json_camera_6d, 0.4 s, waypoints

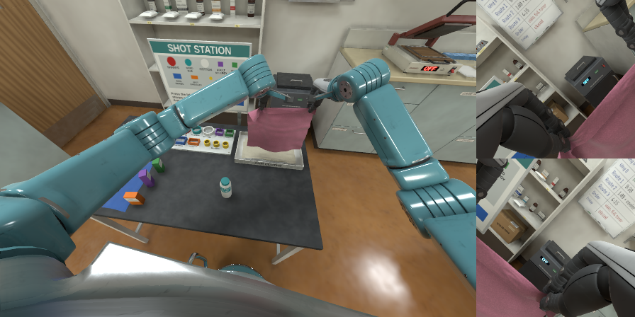R 255 -181 556, 2 40 92, 6 -92 40, 0, tips 15 37 126, 21 50 126, 5 50 127. L 88 -193 571, 5 40 91, -21 90 -39, 0, tips 14 -38 126, 22 -49 125, 6 -48 125. Base. Camera 608, 0 -63 -78
{"right": {"position": [0.255, -0.181, 0.556], "rotation": [-0.998, -0.048, 0.041, 0.060, -0.915, 0.398], "gripper": 0.000, "thumb": [0.015, 0.037, 0.126], "index": [0.021, 0.050, 0.126], "middle": [0.005, 0.050, 0.127]}, "left": {"position": [0.088, -0.193, 0.571], "rotation": [0.976, 0.171, -0.134, -0.210, 0.898, -0.385], "gripper": 0.000, "thumb": [0.014, -0.038, 0.126], "index": [0.022, -0.049, 0.125], "middle": [0.006, -0.048, 0.125]}, "base": [0.000, 0.000, 0.000]}

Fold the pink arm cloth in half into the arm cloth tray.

{"right": {"position": [0.255, -0.178, 0.554], "rotation": [-0.998, -0.048, 0.041, 0.060, -0.915, 0.398], "gripper": 0.000, "thumb": [0.020, 0.076, 0.105], "index": [0.019, 0.026, 0.113], "middle": [0.005, 0.034, 0.118]}, "left": {"position": [0.088, -0.191, 0.568], "rotation": [0.976, 0.172, -0.135, -0.211, 0.898, -0.386], "gripper": 0.000, "thumb": [0.020, -0.077, 0.106], "index": [0.018, -0.024, 0.112], "middle": [0.005, -0.039, 0.119]}, "base": [0.000, 0.000, 0.000]}
